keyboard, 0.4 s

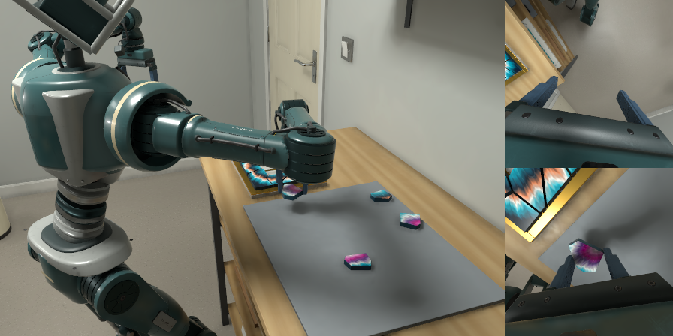R 83 548 967, 0 100 0, 98 0 -21, 54. L -374 361 1330, 0 100 0, -89 0 46, 110. Base. Camera 619, -2 45 89, 100 4 0

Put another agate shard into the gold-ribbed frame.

R> a26 f2 w114 e16 x4
